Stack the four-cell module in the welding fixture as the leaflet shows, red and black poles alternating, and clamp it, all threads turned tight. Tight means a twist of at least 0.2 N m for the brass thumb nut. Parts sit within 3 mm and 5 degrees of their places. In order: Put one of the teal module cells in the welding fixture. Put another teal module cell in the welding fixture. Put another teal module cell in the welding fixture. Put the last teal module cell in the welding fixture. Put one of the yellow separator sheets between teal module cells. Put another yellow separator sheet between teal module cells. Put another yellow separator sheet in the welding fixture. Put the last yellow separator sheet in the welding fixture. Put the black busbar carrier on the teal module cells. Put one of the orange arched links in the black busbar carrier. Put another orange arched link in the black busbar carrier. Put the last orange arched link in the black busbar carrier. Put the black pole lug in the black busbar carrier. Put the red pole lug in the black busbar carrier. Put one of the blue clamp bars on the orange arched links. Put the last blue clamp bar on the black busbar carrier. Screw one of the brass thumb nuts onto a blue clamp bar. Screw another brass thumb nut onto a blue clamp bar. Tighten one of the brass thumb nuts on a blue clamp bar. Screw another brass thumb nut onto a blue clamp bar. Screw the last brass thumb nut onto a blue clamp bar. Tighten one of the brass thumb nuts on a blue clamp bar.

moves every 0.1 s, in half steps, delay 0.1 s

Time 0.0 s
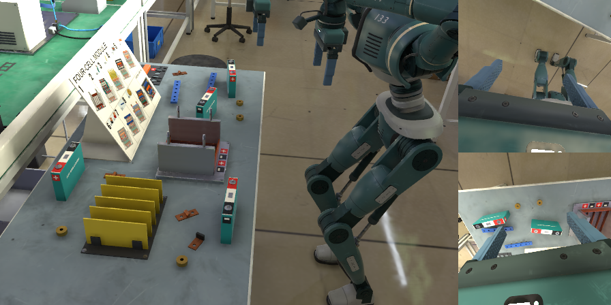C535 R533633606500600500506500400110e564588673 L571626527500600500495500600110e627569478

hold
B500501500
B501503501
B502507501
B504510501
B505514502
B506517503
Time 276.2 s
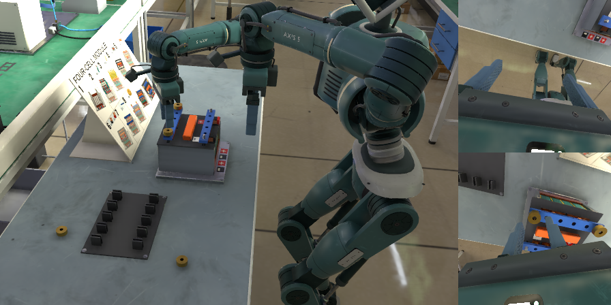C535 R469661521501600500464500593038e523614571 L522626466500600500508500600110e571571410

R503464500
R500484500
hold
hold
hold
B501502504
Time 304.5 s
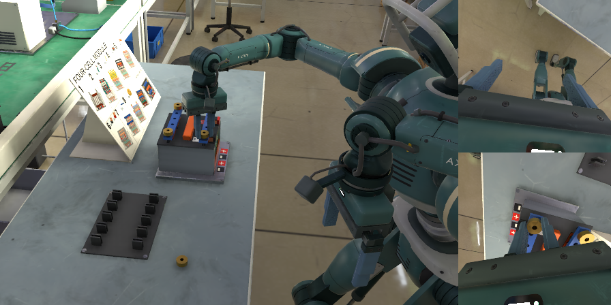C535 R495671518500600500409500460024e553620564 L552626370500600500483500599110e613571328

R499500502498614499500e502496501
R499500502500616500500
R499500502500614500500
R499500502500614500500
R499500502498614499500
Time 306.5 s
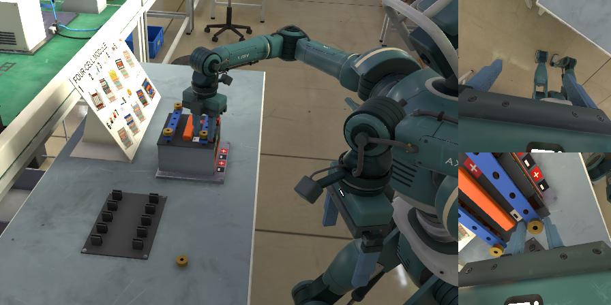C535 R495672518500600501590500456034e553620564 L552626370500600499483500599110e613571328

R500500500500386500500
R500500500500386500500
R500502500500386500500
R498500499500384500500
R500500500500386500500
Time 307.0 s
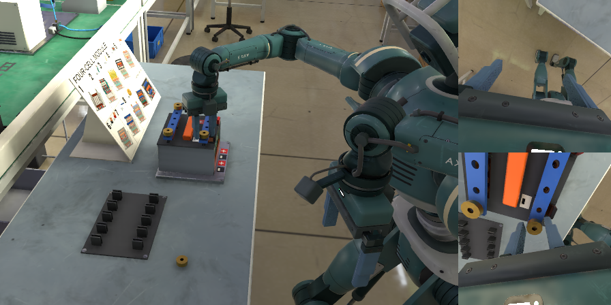C535 R495672518500600500585500552034e553620564 L552626370500600500483500599110e613571328

R500500500499386502500
R500500500500386503500e503496503
R500500500502386501500
R500500500500386500500
R500500500500386500500
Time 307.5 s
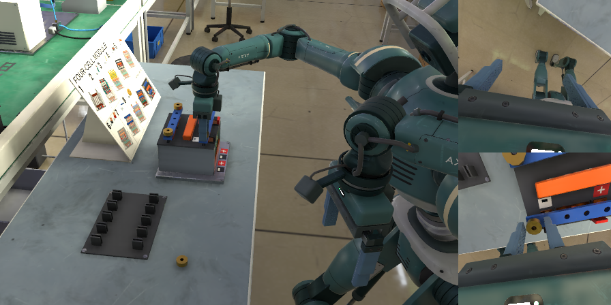C535 R495672518500600500498500600034e553620565 L552626370500600499483500599110e613570328

R500500500500386500500
R500500500500386500500
R498500499500386500500e499492502
R500500500502386501500
R500498500500386503500
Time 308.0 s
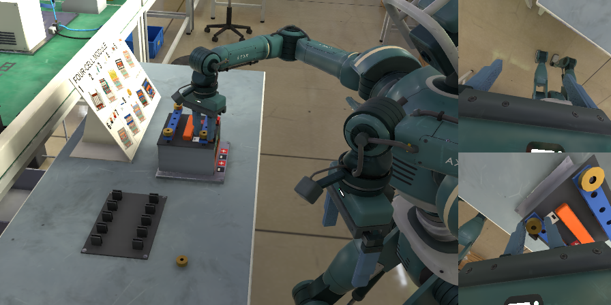C535 R495672518501600499413501548034e553620564 L552626370500600500483500599110e613571328

R500498500500386500500
R500500500500386500500
R500502500500386500500
R500500500500384500500
R500500500500386500500
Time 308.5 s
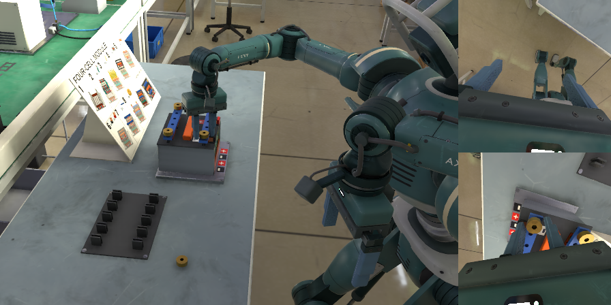C535 R495672518500600500414500449034e553620564 L552626370500600500483500599110e613571328

R500500500502386501500e502496501
R500500500502386501500
R500500500500386500500
R500502500500386500500
R500500500500394500500
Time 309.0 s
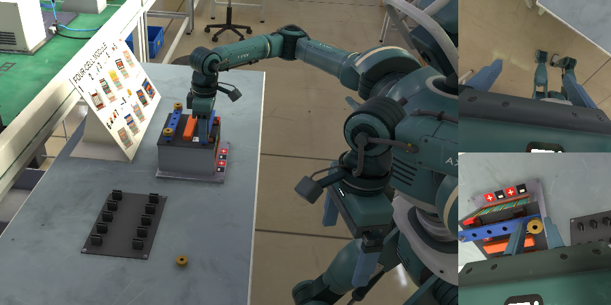C535 R495672518500600500501500400034e553620564 L552626370500600500483500599110e613571328

R500500500502432501500
hold
R500500500500496500500
hold
hold
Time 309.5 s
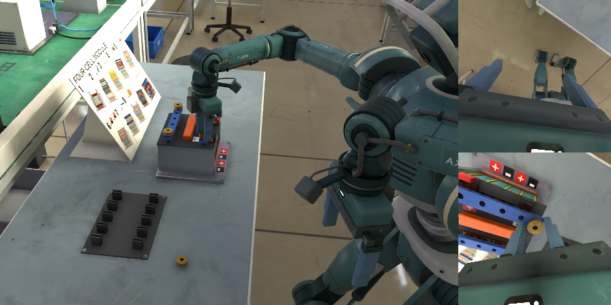C535 R494672518500600500550500413034e553620564 L552626370500600500483500599110e613571328

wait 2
R500500500500546500466e502496501
R500500500500592500500
R500500500500614500500
R499500502500614500500
R500500500498614499500e497494500
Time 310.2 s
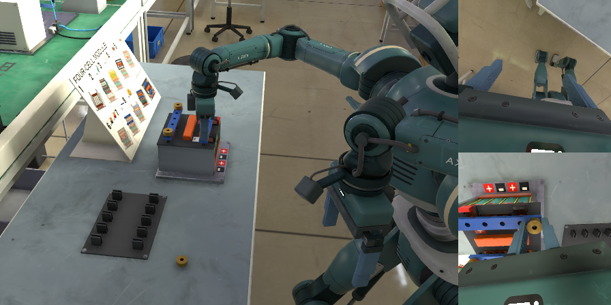C535 R495672518500600500499500400025e553620564 L552626370500600500483500599110e613570328

R500500500498616499500
R500500500498616499500
R499500502498614499500
R499500502498614499500
R499500502500614500500
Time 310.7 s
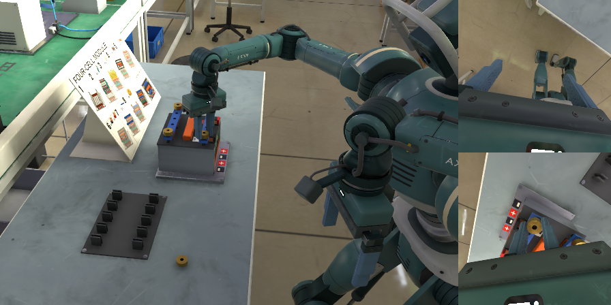C535 R495672518501600500413500450024e553620564 L552626370500600500483500599110e613571328

R499500502500614500500
R499500502500616500500
R499500502500614500500e502496501
R499500502500614500500
R499500502498616499500
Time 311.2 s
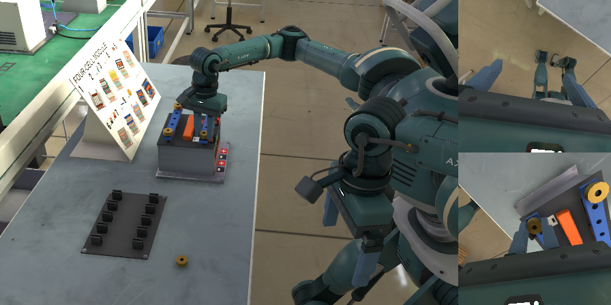C535 R495672518500600500413500550024e553620564 L552626370500600500483500599110e613571328

R499500502498616499500
R497500503500616500500
R497500503500614500500e503498503
R497500503500614500500
R497500503500614500500
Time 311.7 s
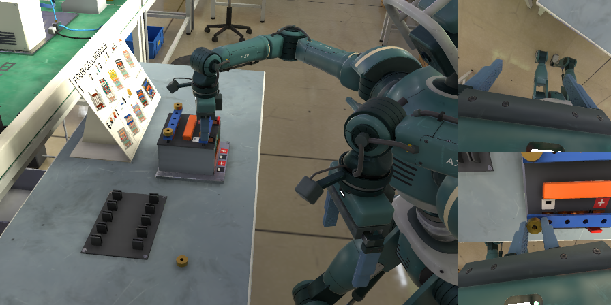C535 R495672518500600500489500599024e553620564 L552626370500600500483500599110e613571328

R497500503500616500500
R497500503500614500500e503498503
R497500503499616502500
R497500503499614502500
R499500504500616500500
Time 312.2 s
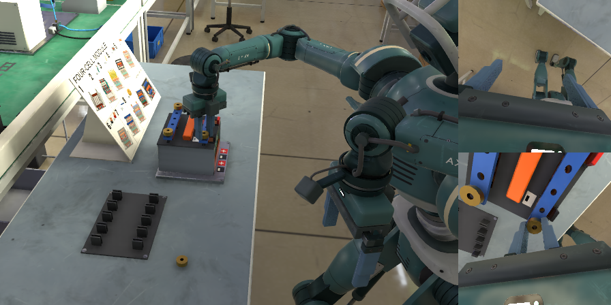C535 R495672518500600500586500552024e553620564 L552626370500600500483500599110e613570328

R499500504500616500500
R500500503499616502500e500492503
R500500503499600502510
R500500503500522500500
R499500502500440500500
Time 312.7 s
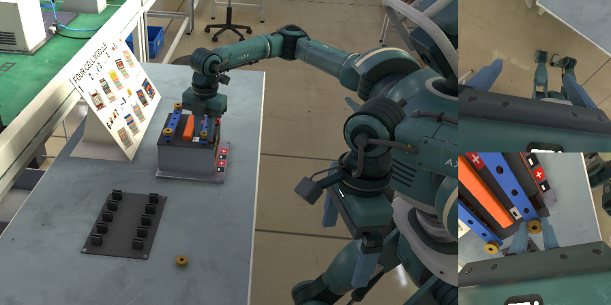C535 R495672518500600500592500462024e553620564 L552627370500600500483500599110e613571328

R499500502500396500500
R500500500500388500500
R500500500500388500500
R500500500500388500500
R500500500499388502500
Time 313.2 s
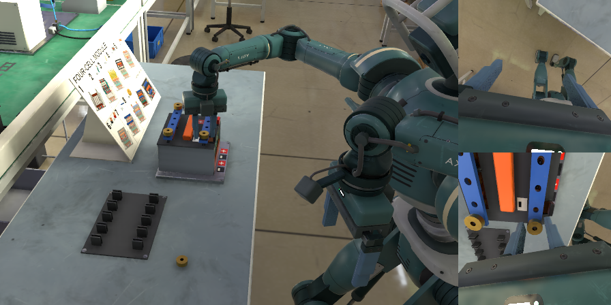C535 R495672518500600500595500532034e553620564 L552626370500600499483500599110e613571328

R500500500499388502500e502494501
R500500500502388501500
R498500499502388501500
R498502499500388500500
R500500500500388500500
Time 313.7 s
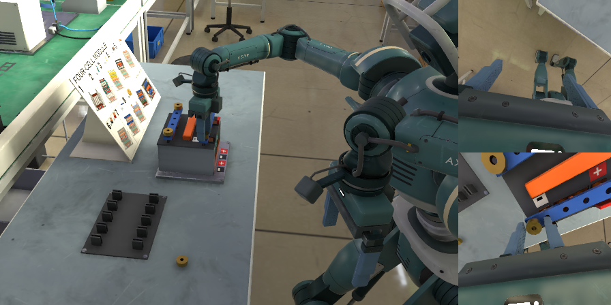C535 R495672518500600500522500598034e553620564 L552626370500600500483500599110e613571328

R500500500500388500500
R500500500500404500466
R500500500500478500500
R500500500500560500500e503496503
R497500503500604500500
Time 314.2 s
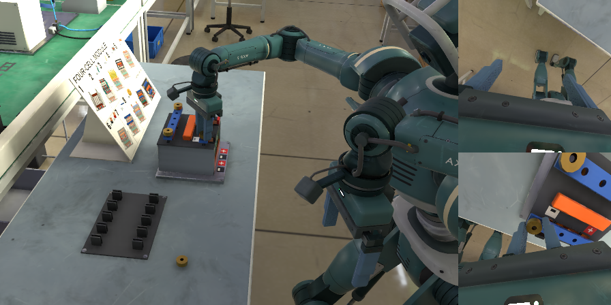C535 R495672518501600499448501586026e553620564 L552626370500600500483500599110e613571328

R499500502500614500500
R499500502500614500500
R499500502500614500500
R500500503500614500500e503496503
R500500503500614500500
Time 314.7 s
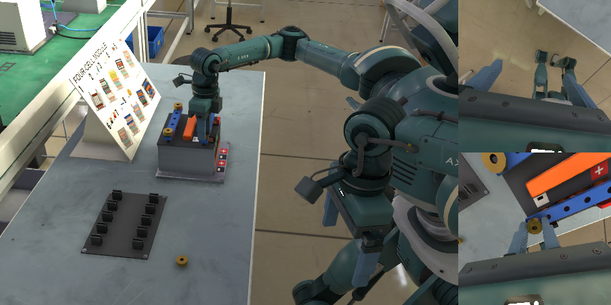C535 R495672518500600500542500591025e553621564 L552626370500600500483500599110e613570328

R500500503500614500500
R499500502500614500500
R499500502500614500500
R500500503500614500500e499494502
R500500503500614500500
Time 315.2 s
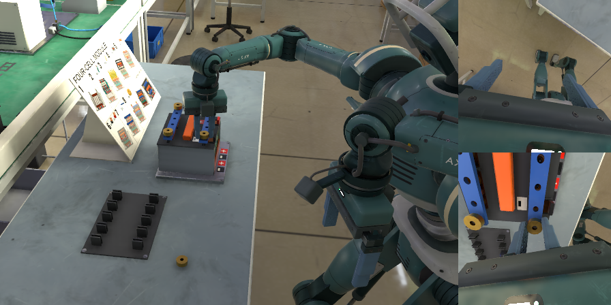C535 R495672518500600500599500512025e553621564 L552626370500600500483500599110e613570328

R500500503498606499500
R499500502500570500500
hold
hold
R499500502500500500500
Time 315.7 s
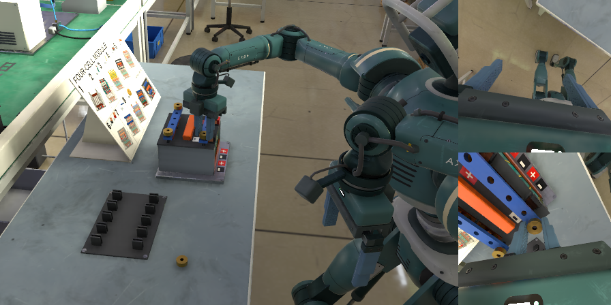C535 R495672518500600500583500444025e553620564 L552626370500600500483500599110e613571328

R499500502500500500512
hold
hold
hold
R500496500
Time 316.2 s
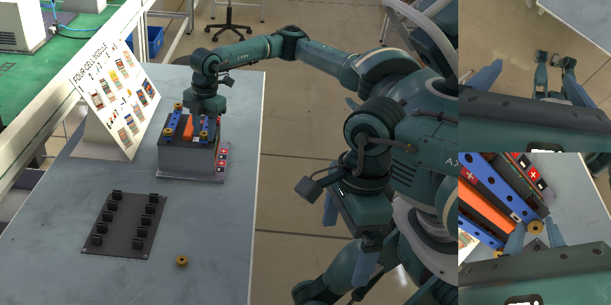C535 R495672518500600500583500444037e553620564 L552626370500600499483500599110e613571328

R501474498
R501450493500496500507
R497440472500484500500
R496448445500468500500
R492478413500450500500
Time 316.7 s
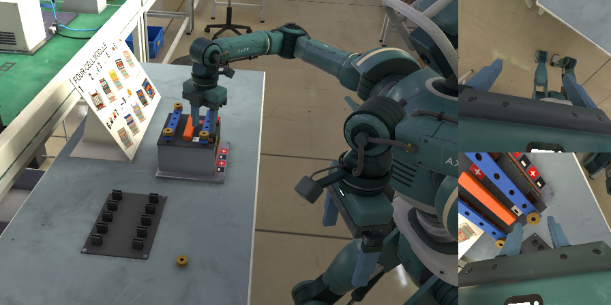C535 R494664516500600500585500448044e551618563 L552626370500600499483500599110e613571328

R489508389500436500500
R488532378500430500500
R489544379500428500500
R489550379500430500500e443514419
R489552379500430500500e447514411
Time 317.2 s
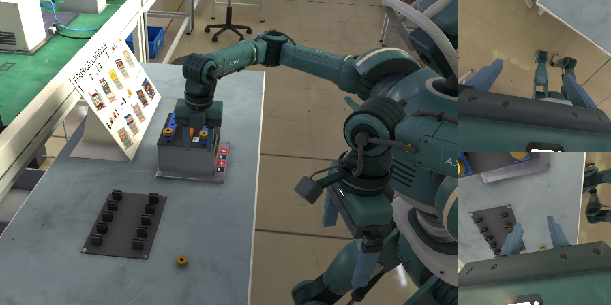C535 R492666488500600500600500501044e536619547 L552626370500600499483501599110e613571328

R488552380499432502500
R489552382497432500500
R488550383500432500500
R488550386500434500500
R491548396499440502500
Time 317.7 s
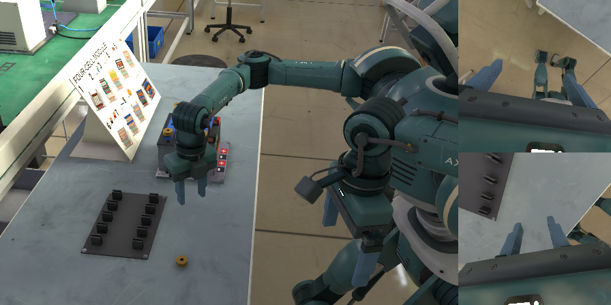C535 R489678459501600500583499556044e525624522 L552626370500600499483501599110e613571328

R492546413499448502500
R493548434499460502500
R494548454499472502500
R495542475499486502500
R498534490
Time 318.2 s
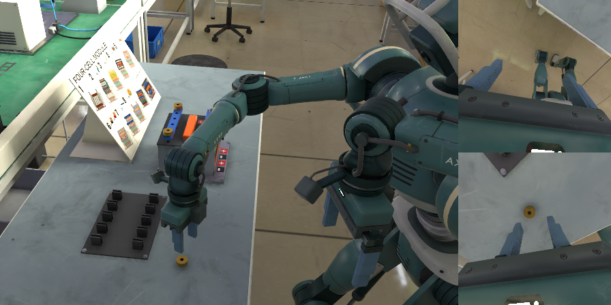C535 R487692435500600501546499589044e523630500 L552626370500600499483500599110e613571328

R498520499
hold
hold
hold
R496508502500482500500
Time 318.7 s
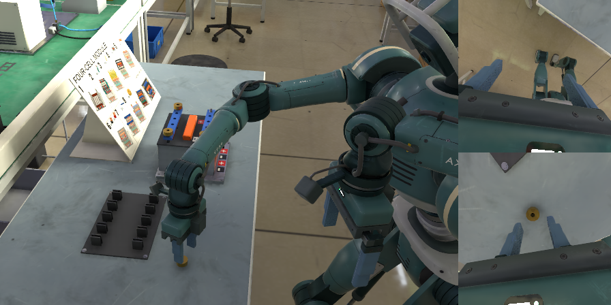C535 R487697434500600500545500589044e523632498 L552626370500600500483500599110e613571328

R492516504500466500500
R491526505498464499500
R492530504499470502500
R496530502499482502500
R497526500500494500460
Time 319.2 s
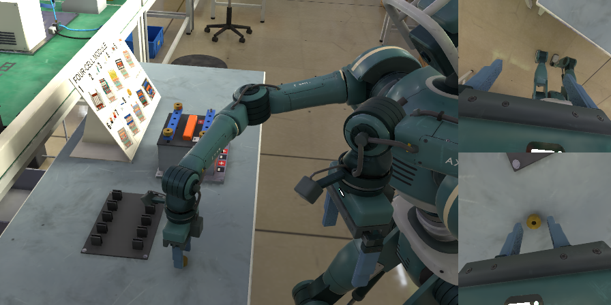C535 R485702435500600500523500597044e524634498 L552626370500600500483500599110e613571328

R499516502500500500460
R500506500500500500461
hold
hold
hold
